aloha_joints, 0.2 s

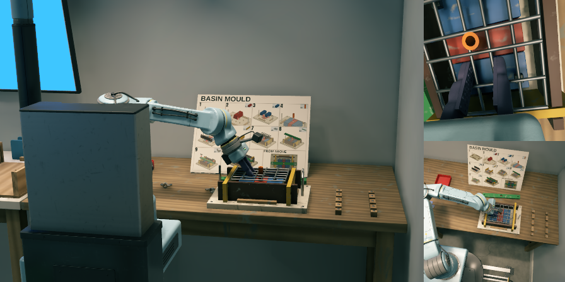R joints -31 78 -90 126 68 58 159, 433 -263 89, 0 -56 -83, -100 1 0, 25. Torso joints 482. Base. Camera -1351 -539 631, 95 21 -24, 21 -98 -2
[-0.533, 1.360, -1.578, 2.192, 1.180, 1.009, 2.778, 0.35, 0.482, 0.000, 0.000, 0.000]

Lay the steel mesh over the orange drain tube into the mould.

[-0.531, 1.382, -1.556, 2.199, 1.222, 0.999, 2.769, 0.00, 0.482, 0.000, 0.000, 0.000]
